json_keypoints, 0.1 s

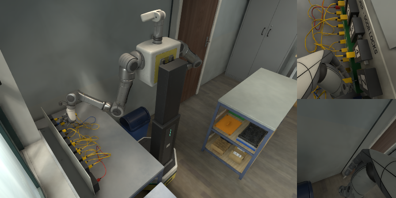R 328 -321 128, 13 11 -99, 64 -77 0, 17, tips 15 27 134, 16 75 135, 7 46 80, -11 43 71. L 329 676 143, 51 54 -67, 77 8 64, 4, tips 16 -36 134, 17 -65 135, 7 -49 68, -11 -47 60. Base. Camera -790 914 1146, 56 -57 -61, -69 -72 4
{"right": {"points": [312.3, -334.9, 246.4, 315.8, -307.3, 128.3, 339.8, -335.7, 128.2], "thumb": [14.8, 27.2, 133.8], "index": [16.1, 74.6, 135.3], "middle": [6.8, 46.5, 80.1], "ring": [-10.6, 43.5, 71.0]}, "left": {"points": [268.3, 611.7, 223.9, 338.5, 677.0, 150.8, 319.8, 675.1, 135.2], "thumb": [16.2, -36.2, 134.0], "index": [16.9, -65.1, 134.8], "middle": [6.6, -48.5, 67.6], "ring": [-10.9, -47.2, 60.1]}, "base": [0.0, 0.0, 0.000]}

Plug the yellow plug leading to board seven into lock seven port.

{"right": {"points": [312.2, -335.1, 246.4, 315.7, -307.4, 128.2, 339.8, -335.9, 128.1], "thumb": [14.4, 27.2, 133.7], "index": [16.0, 74.1, 135.2], "middle": [6.7, 46.7, 80.4], "ring": [-10.7, 43.9, 71.2]}, "left": {"points": [268.5, 615.3, 223.3, 337.0, 680.4, 148.7, 321.7, 678.8, 135.9], "thumb": [17.3, -49.8, 129.4], "index": [18.9, -52.5, 130.6], "middle": [6.5, -48.6, 67.9], "ring": [-10.9, -47.2, 60.2]}}
